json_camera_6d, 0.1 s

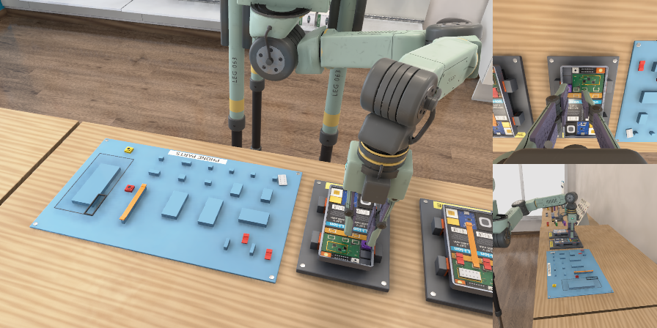R 183 100 658, 0 76 65, -97 -17 20, 23. Camera 1433, 0 -75 -66
{"arm": {"position": [0.183, 0.100, 0.658], "rotation": [-0.259, 0.629, -0.733, -0.966, -0.168, 0.197], "gripper": 0.023}}

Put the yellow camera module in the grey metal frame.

{"arm": {"position": [0.141, 0.080, 0.675], "rotation": [-0.267, 0.628, -0.731, -0.964, -0.173, 0.203], "gripper": 0.023}}
